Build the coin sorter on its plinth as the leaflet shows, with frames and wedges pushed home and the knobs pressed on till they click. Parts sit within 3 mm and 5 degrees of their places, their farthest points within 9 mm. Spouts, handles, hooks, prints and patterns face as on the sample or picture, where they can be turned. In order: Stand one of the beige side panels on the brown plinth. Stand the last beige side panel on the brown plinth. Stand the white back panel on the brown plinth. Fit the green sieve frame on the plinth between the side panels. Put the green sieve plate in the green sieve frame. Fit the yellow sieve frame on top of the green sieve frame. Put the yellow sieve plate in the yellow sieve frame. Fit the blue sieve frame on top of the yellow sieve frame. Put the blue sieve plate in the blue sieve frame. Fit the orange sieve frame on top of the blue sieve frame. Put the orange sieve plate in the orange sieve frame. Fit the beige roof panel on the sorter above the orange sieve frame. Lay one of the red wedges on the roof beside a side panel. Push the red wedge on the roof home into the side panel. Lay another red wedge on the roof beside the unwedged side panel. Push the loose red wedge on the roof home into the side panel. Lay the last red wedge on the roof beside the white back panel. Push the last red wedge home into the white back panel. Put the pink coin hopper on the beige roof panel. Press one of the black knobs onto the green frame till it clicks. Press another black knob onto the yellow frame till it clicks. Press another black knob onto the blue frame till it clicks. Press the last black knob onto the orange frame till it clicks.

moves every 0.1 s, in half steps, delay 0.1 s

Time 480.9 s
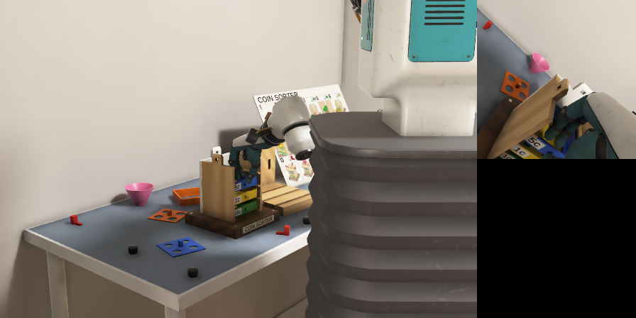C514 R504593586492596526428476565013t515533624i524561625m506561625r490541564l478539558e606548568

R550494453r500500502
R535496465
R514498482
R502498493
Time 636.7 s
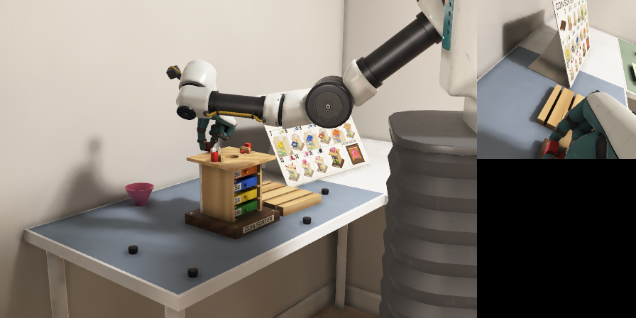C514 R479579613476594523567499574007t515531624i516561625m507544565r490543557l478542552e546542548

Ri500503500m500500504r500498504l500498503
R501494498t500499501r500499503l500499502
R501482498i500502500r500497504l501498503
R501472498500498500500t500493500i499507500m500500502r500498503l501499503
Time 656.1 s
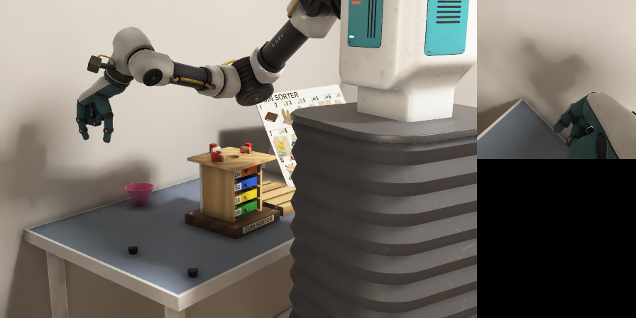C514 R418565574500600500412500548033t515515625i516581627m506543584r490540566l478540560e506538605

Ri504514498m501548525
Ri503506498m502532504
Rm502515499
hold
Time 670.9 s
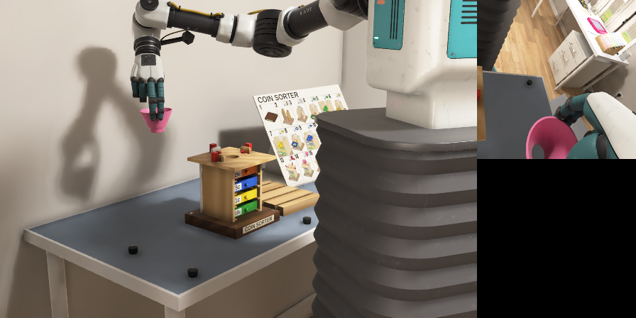C514 R453555596500600500512500401068t514504624i524586625m507587625r490542557l478541552e525509606

B502548434
B501543441
B501536450
B501527462
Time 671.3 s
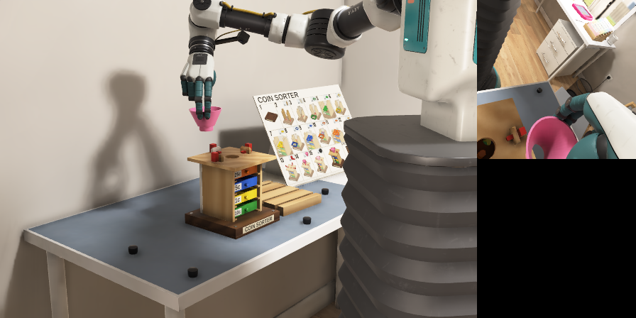C514 R481555598500600500492500400068t515504624i524586625m507587625r490542557l478541552e553510593

B500517476
hold
hold
hold
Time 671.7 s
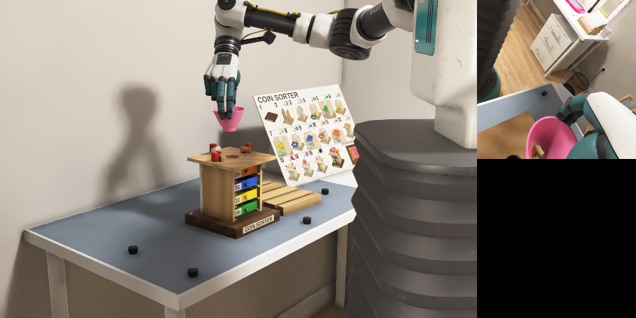C514 R492555597499600500484500401068t515503624i524586625m507587625r490542557l478541552e563510587

hold
hold
hold
Rt502508501
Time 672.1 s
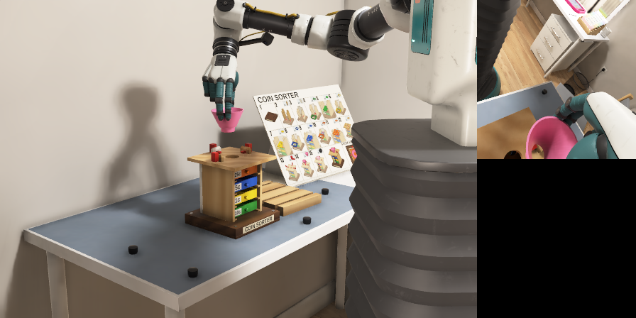C514 R492555599500600500484500401068t515503624i524586625m507587625r490542557l478541552e563510588

hold
hold
hold
hold
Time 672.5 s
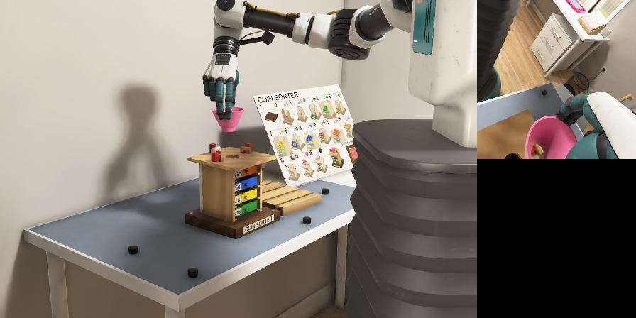C514 R492555598500600500484500401068t516503624i524586625m507587625r490542557l478541552e563510587

R503506497t499508500i499496500
R508516500500502502500
R511528504
R514534505500504502500
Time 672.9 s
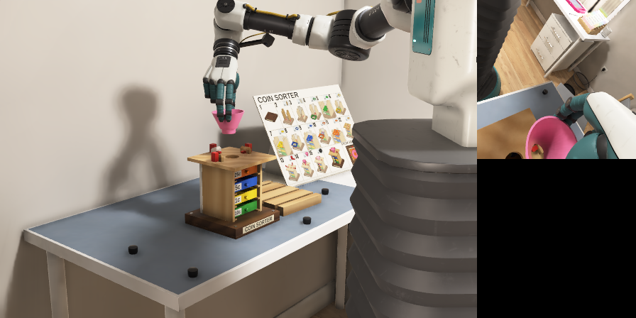C514 R492557598499600500483500401068t515504624i523587625m507587625r490542557l478541552e564510588

R511532504500504502500
R509522502
R504508499
R503500497502500501500
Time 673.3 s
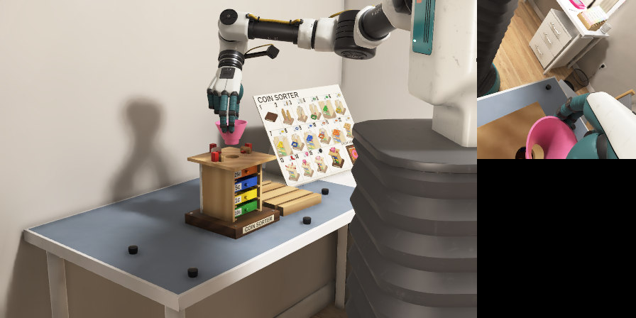C514 R494564600498600500481500402068t515504624i523586625m507587625r490542557l478541552e566510588

R501496498
hold
hold
R503510495
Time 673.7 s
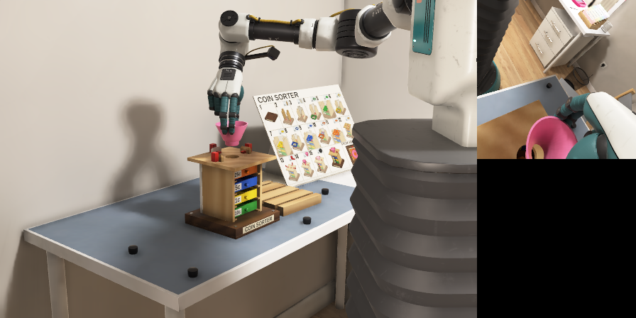C514 R494564600498600501481501402068t515504624i523587625m507587625r490542557l478541552e566510588

R503522495498500500500
R503530495
R501530496500500502500
R501524496
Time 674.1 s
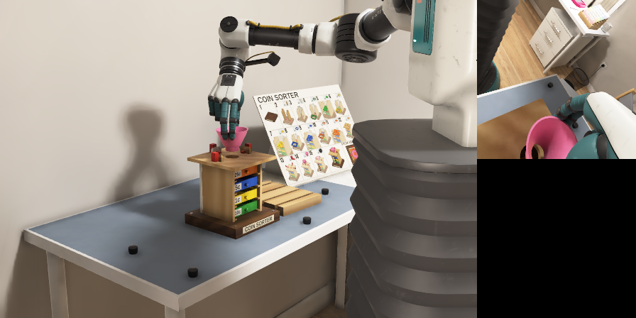C514 R494569600498600500481500402068t515504624i523586625m507587625r490542557l478541552e566513587

R501518498
R503514497
R503512495
R501506496
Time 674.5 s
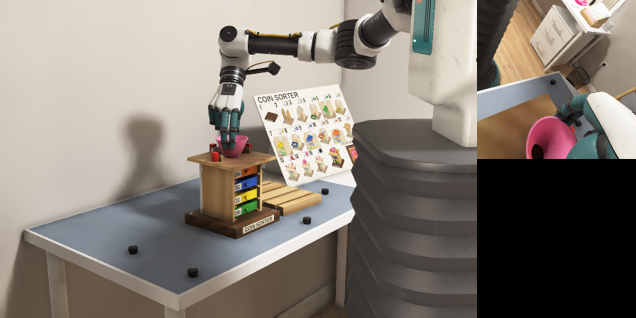C514 R494574600497600500482500402068t515504624i523586625m507587625r490542557l478541552e566516586

hold
R501498498
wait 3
Rt500505500i500497500m500497499
Rt500502500i500499500m500499500
R501496496t500499500i500501500m500501500
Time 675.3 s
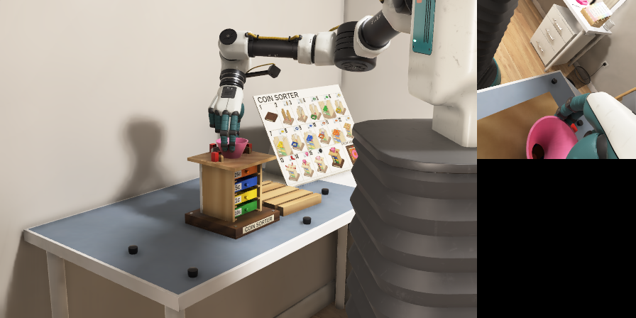C514 R494575600497600501482500402068t515504624i523586625m507587625r490542557l478541552e565517586

Rt500497500i500504500m500504500
Rt500495500i500505500m500505500
Rt500490500i500512500m500511500r500498503l501499502
Rt500494500i500509500m500508500r500498504l501498503
Rr501498504l500499505
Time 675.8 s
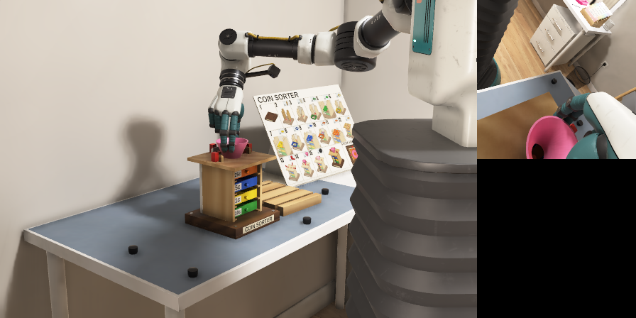C514 R494575600497600501482500402085t515495624i524596625m507595625r490541559l479540553e565517586

Rt500501500r501498503
R503486497r500499503l500500503
R503474497
R501468498r500500502l501500502
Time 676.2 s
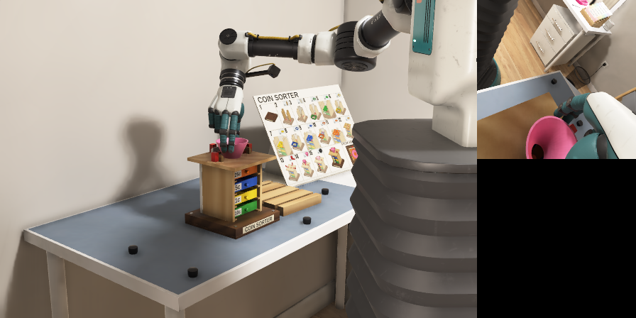C514 R494574599497600501482500402088t515495624i524599625m507598625r491539563l478539558e566516586

R501472496
R501482496r500501502
hold
hold
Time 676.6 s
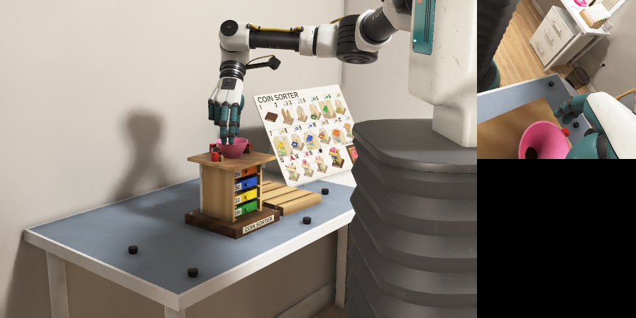C514 R494570599497600501482500402088t515495624i524599625m507598625r490539565l479539559e567512587

R501496498
hold
Rm500499500
Rt500498500i498502500m499488500
Rt500496500i495505500m498460483
Rt501494499i493506499m499452464
Rt501495499i494504499m501461452
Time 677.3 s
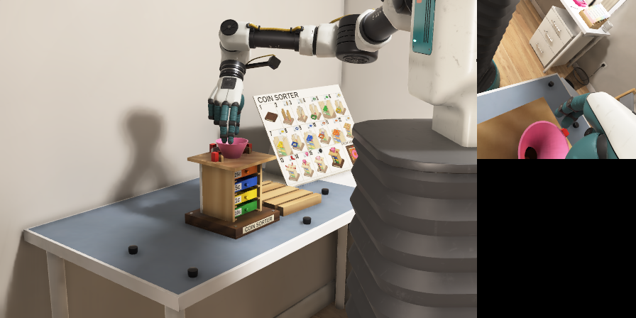C514 R494569599497600501482500402084t515493624i522601625m505582623r490540566l479539560e566512587

Rt500497499i496502499
hold
Rm500499495
hold
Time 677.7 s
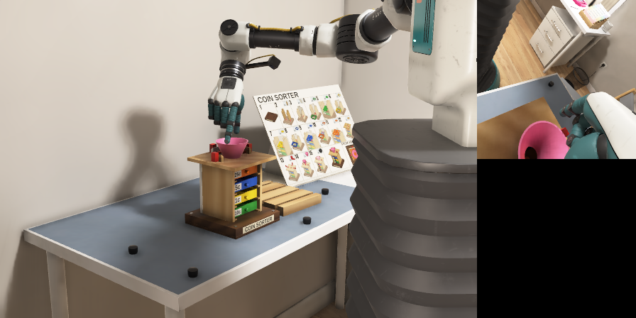C514 R494569599497600501482500402071t515488623i515606624m506544576r490540566l479539560e566512587

R493494498500502500500t500516502i500489502
R477492499500506502500
R451490503503512503500t500515501i500488501
R425490504505518503500t500509500i500489500
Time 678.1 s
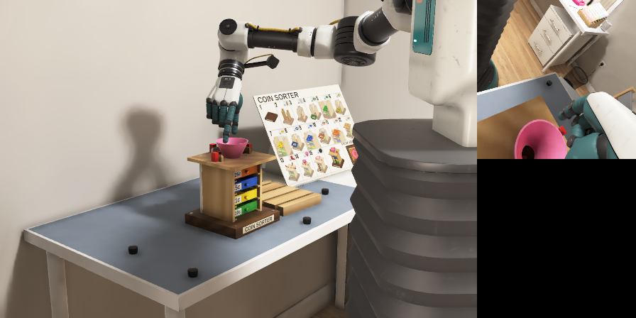C514 R492569600496600501480500402056t515499625i515597626m506543574r490540566l479539560e565514586

R404496496505524505500t500509500i500489500
R393508484506528507500t500511500i500489500
R395522472506530507500t500510500i500489500
R401534458506528507500t500509500i500489500
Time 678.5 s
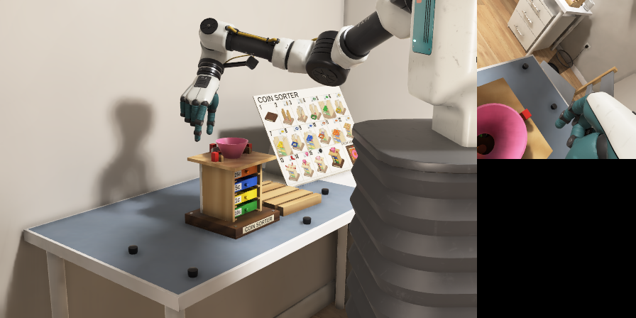C514 R471570599493600504462502407035t515513625i515582626m506543574r490540566l479539560e544525574

R413544447506526509500t500508500i500489500
R423554438507524511500t500503500i500494500
R436560431505522511500t500504500i500496500
R446564422504518509500t500502499i500496499
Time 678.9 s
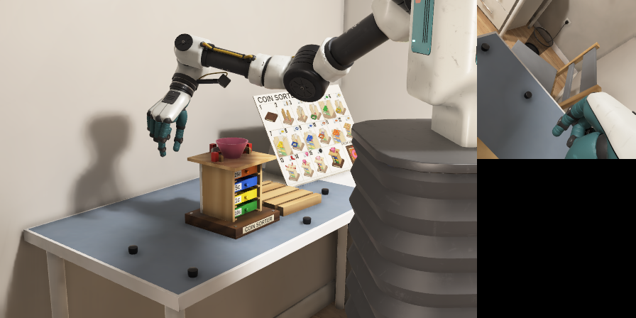C514 R453580589489599509446502416021t515521625i515571626m506543574r490540566l479539560e536533564

R458568418504516509500t500508498i500492498m500500498r500500498l500500498
R463570414502516510500t500502500i499500500m500501500r500500501l500499500
R471570412502514510500m500500501r500500501
R477570411502512510500i500504501r500500501l500500501
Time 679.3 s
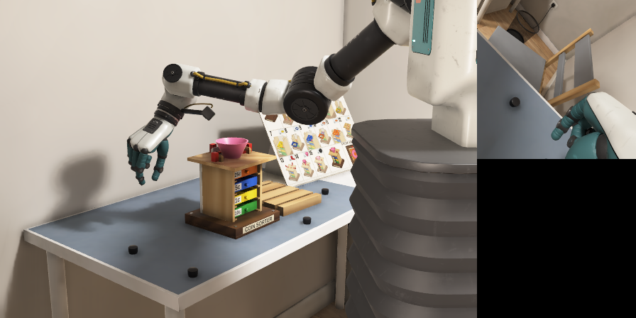C514 R445592575485598512438501422014t515526624i515566625m506543573r490540565l479539559e536541556

R485568413502510510500t500499500i500501500
R490564416502508508500
R494552433501506506500
R497536451501504506500
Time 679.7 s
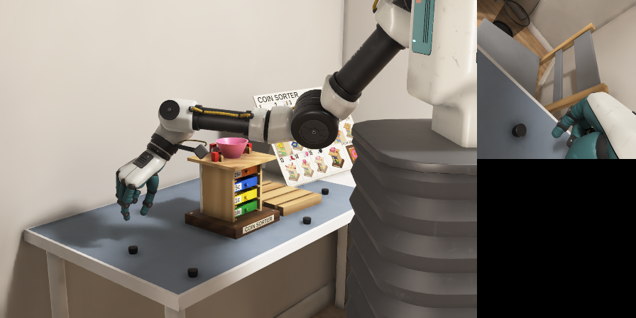C514 R440607558481597515432498426017t515524625i515570625m506543575r490540566l479539559e538551543

R499520471501504504500
R501506487
hold
R501496498
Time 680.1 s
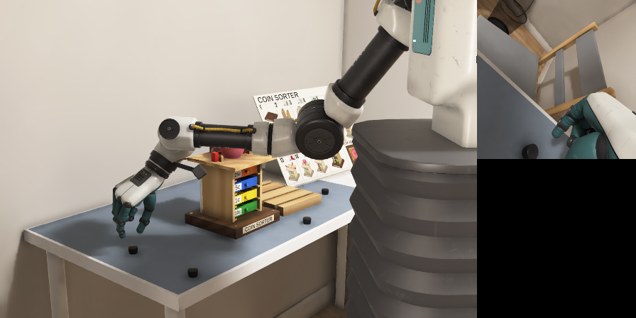C514 R440613551479596516430496428018t515524624i515570625m506543575r490540566l479539559e539555538

hold
R503498497
R504508499
R504520499
R504528499
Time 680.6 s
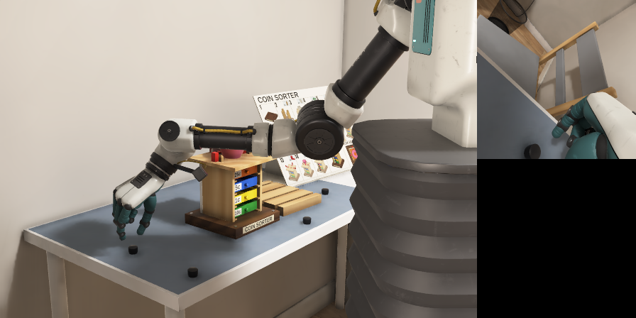C514 R440615551479597516430496428018t515524624i515570625m506543575r490540566l479539559e539554537

R501528498
R503526497500498500500
R501520498
R501510498
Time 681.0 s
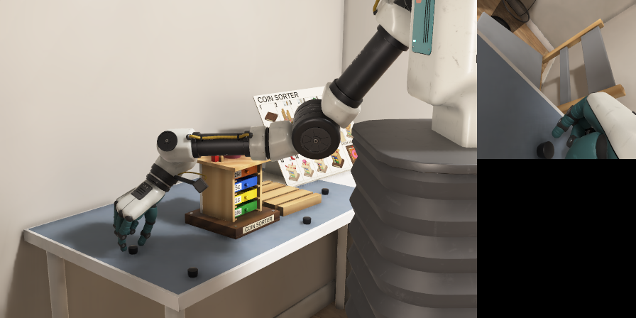C514 R440621551479597515431496428018t515524624i515570625m506543575r490540566l479539559e537554537

hold
hold
Rt500505500i500495500
hold
Rt500505500i500495500
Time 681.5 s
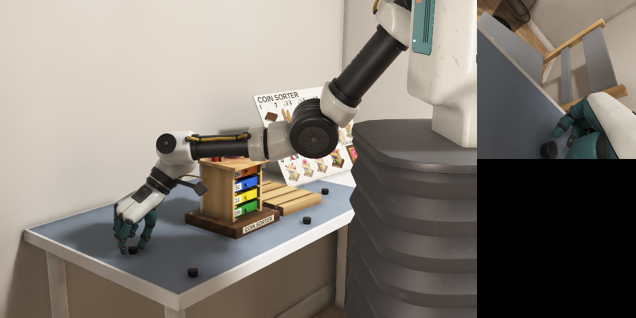C514 R440622551479597515431496428017t515525624i515569625m506543575r490540566l479539559e537553536

Rt500505500i500494500
Rt500504500i500495500
Rt500504500i501494500
Rt500503499i500496499m500500499r500500499
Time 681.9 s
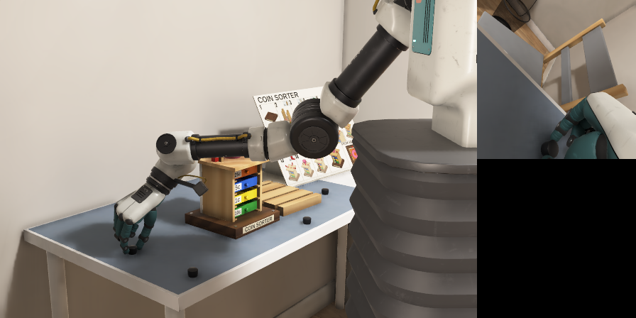C514 R440622551479597515431496428008t515530625i515563626m506543575r490540566l479539559e537554536

Rt501506498i501494498m500500497r500500497l500500497
Rl501500497
Rt501509498i501492498m500500497r500500497
Rm500500497r500500497l501501498
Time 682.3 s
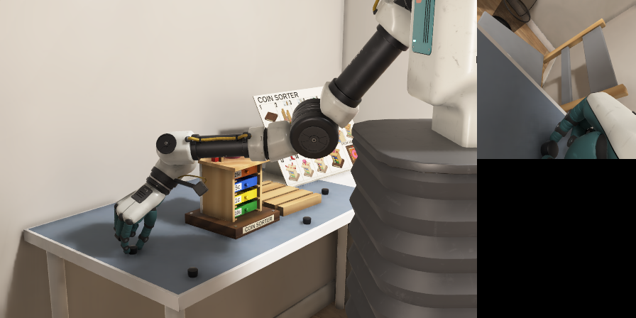C514 R440622551479597515431496428008t515530624i515562626m506544572r490540564l479539557e537554536

hold
Rm500500497r500501498l500500498
Rm500500497r500501498l500500498
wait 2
R502496500
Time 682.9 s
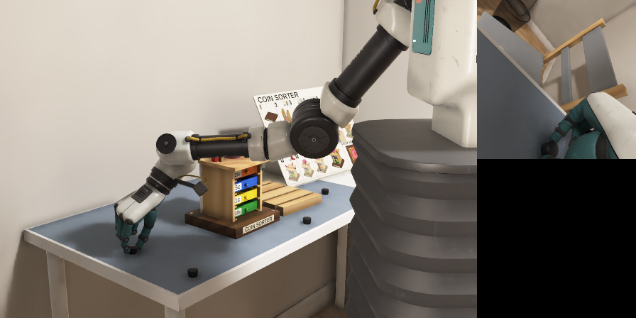C514 R440622551479597515431496428007t515531625i515562626m506544567r490541560l479540554e537554536

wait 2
R501478498
R503460497
R510448500502498500500
R519450502506496499500
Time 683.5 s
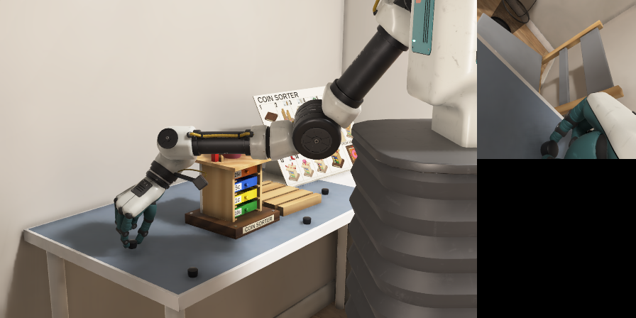C514 R440617551479596515431496428007t515531625i515562626m506544567r490541560l479540554e538554537

R538462505513492495500
R557476507521488493500
R574482509528484489500
R585484512532482488500
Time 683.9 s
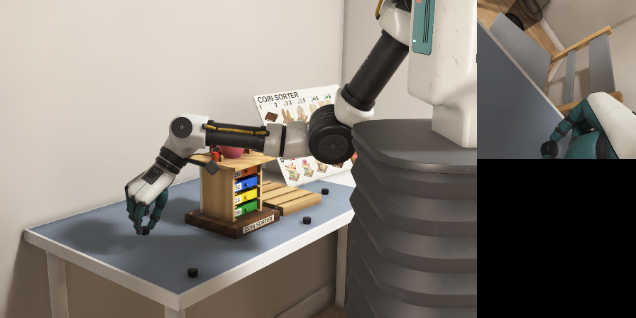C514 R449611553481595525436507423007t515531625i515562626m506544567r490541560l479540554e546557540

R590482513534482488500
R590484513534482488500
R586482514532482486500
R582484515532480486500
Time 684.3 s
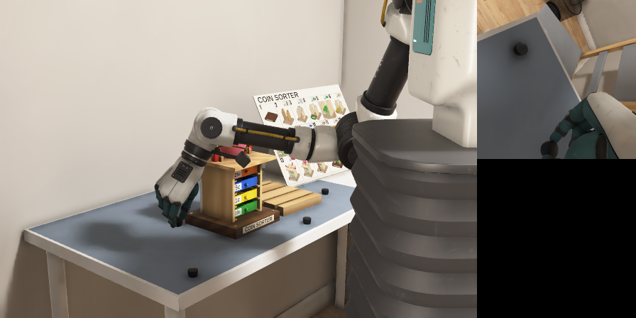C514 R467608556484588544448531420007t515531625i515562626m506544567r490541560l479540554e560561542

R576482519531478484500
R574484517531478482500
R572484518531480482500
R570486518529480483500
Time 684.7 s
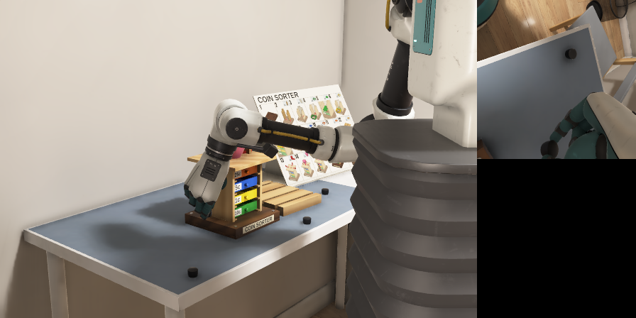C514 R483604561485578560464552423007t515531625i515562626m506544567r490541560l479540554e572563544

R568484519529478483500
R566484519529478483500
R562484518528478481500
R558484517528478479500
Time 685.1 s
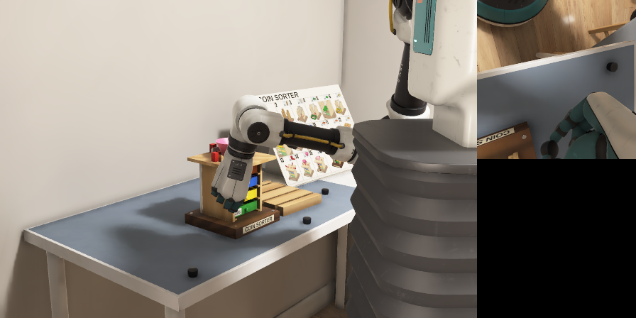C514 R497601566483567573483571431007t515531625i515562626m506544567r490541560l479540554e581563544

R553482516528478479500
R551482516528478479500
R549484517526478479500
R549484517526478479500
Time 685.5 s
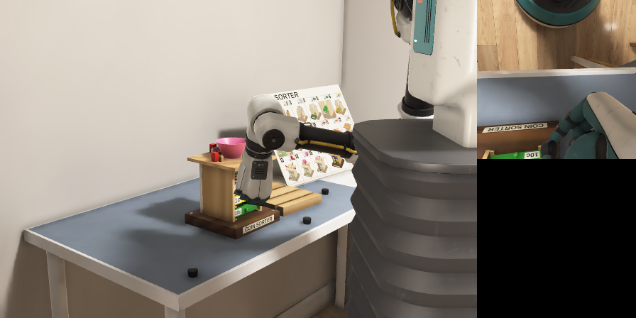C514 R508598570479555581505583445007t515531625i515562626m506544567r490541560l479540554e588563542

R547484515525478477500
R543484514525478477500
R536488514525480475500
R534488512525480475500
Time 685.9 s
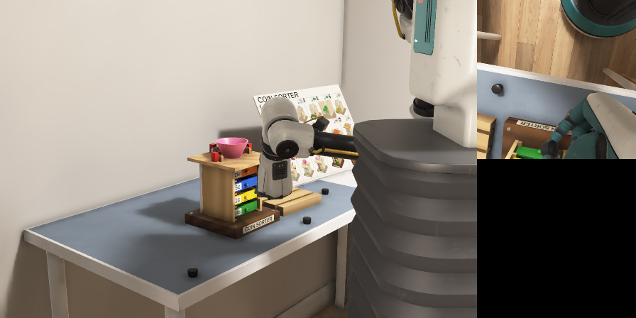C514 R517594574473543586525589463007t515531625i515562626m506544567r490541560l479540554e595563539

R529488511523478476500
R529488511523478476500
R528490512523478476500
R525492510523478474500
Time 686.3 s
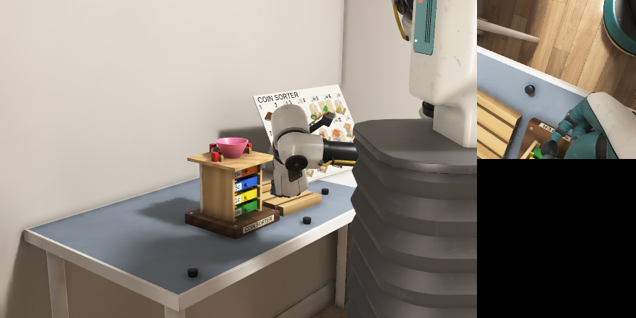C514 R524592577465533588547587486007t515531625i515562626m506544567r490541560l479540554e602564534

R521494509523480474500
R516496508523480474500
R512498507523480474500
R508498506522480472500
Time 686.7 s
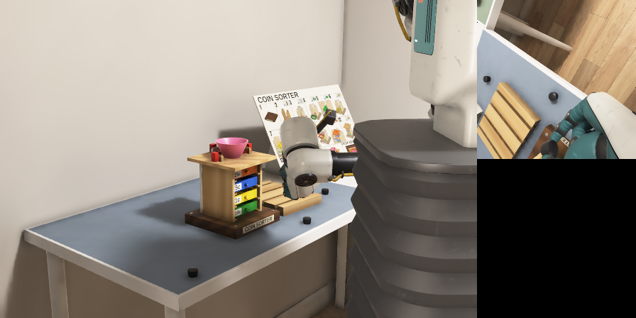C514 R527591579459527587561579504007t515531625i515562626m506544567r490541560l479540554e605563531

R508500506522480472500
R508502506522480472500
R505504505522480472500
R501506504522482472500
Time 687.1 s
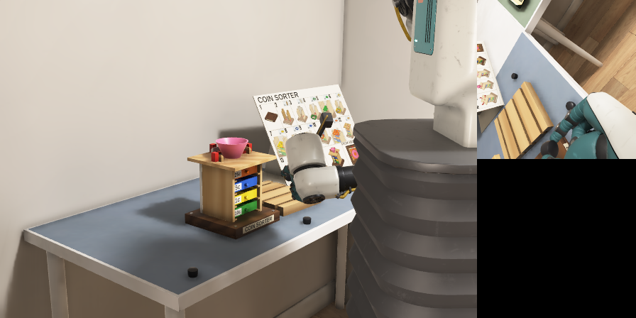C514 R529592581450523584575561528007t515531625i515562626m506544567r490541560l479540554e608563527

R497510503520482473500
R492512502520482473500
R492514500522482472500
R490516500522482470500
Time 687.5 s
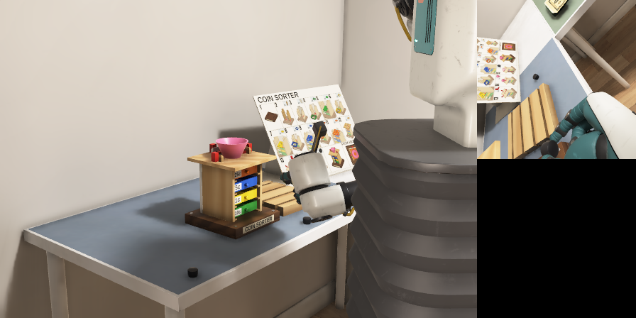C514 R528594582445521581580543543007t515531625i515562626m506544567r490541560l479540554e608563526

R489518498522482470500
R487520499522482472500
R481526498522484472500
R477532499522484470500
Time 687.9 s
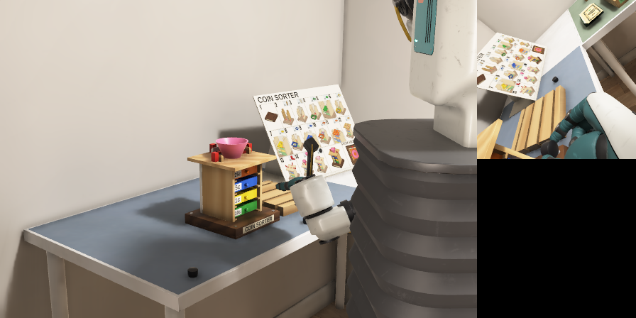C514 R526599582439521577580518558007t515531625i515562626m506544567r490541560l479540554e607564524

R473536498522484470500
R473538498522484470500
R470540497520484471500
R471538499520486473500
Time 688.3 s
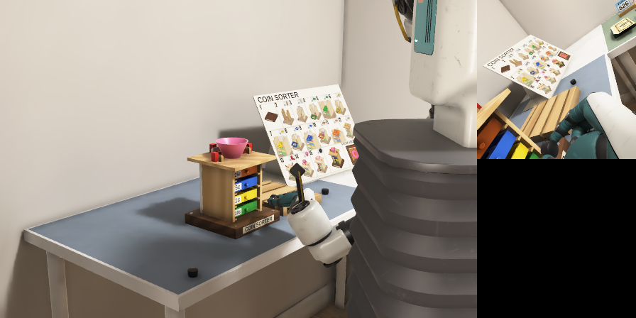C514 R521607582436522573574492567007t515531625i515562626m506544567r490541560l479540554e602566523

R466534506517488477500
R465528517512492483500
R464520521506494490500
R468512522
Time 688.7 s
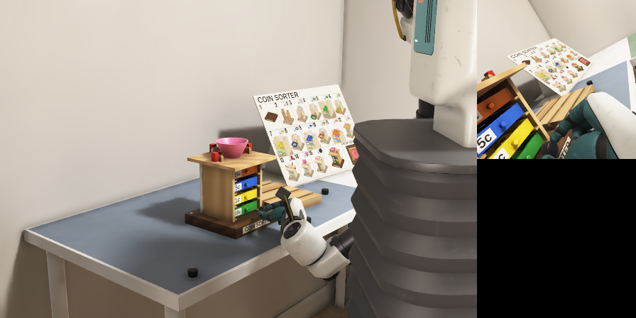C514 R514614584434524571566474570007t515531625i515562626m506544567r490541560l479540554e593568524

R480504513
Rt500507498m500500499r499501499l500501500
R500498498
hold
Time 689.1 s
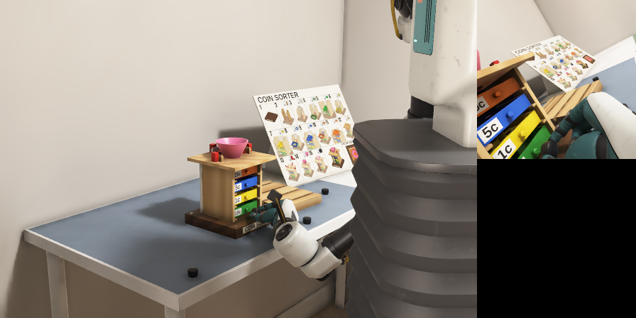C514 R510615586433524571565474571007t515531625i515562626m506544567r490541559l479541554e588568526

hold
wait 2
R498500499
hold
R497498497
